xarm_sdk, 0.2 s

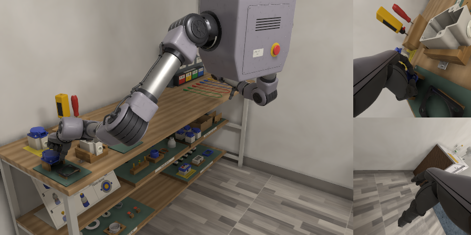R 392 -467 872, 4 -2 -100, -50 -87 0, 96, tips 15 -12 123, 26 105 124, 5 106 125, -16 106 122, -40 102 103. L 420 556 826, 20 24 -95, -97 19 -15, 4, tips 15 -33 108, 22 -60 110, 5 -43 74, -11 -40 66, -27 -38 59. Base. Camera -721 856 1455, 73 -56 -39, -61 -79 1
right.set_servo_cartesian([391.8, -466.7, 871.9, 180.0, -2.8, -29.8])
right.set_gripper_position(850)
right.move_thumb(15.0, -12.0, 123.1)
right.move_index(25.9, 105.4, 124.4)
right.move_middle(5.0, 106.3, 125.3)
right.move_ring(-16.1, 106.2, 121.7)
right.move_little(-39.7, 102.0, 103.2)
left.set_servo_cartesian([419.7, 556.2, 826.2, -170.9, 15.5, -98.9])
left.set_gripper_position(33)
left.move_thumb(15.1, -32.8, 108.0)
left.move_index(22.0, -59.7, 110.0)
left.move_middle(5.0, -43.4, 74.1)
left.move_ring(-11.3, -40.1, 65.9)
left.move_little(-27.1, -37.6, 59.2)
base.move(0.0, 0.0, 0.0)

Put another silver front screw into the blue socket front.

left.set_servo_cartesian([418.3, 556.0, 826.2, -170.9, 15.5, -98.9])
left.set_gripper_position(59)
left.move_thumb(15.1, -30.8, 108.0)
left.move_index(22.0, -61.7, 109.0)
left.move_middle(5.0, -43.4, 74.2)
left.move_ring(-11.3, -40.1, 66.0)
left.move_little(-27.1, -37.6, 58.8)
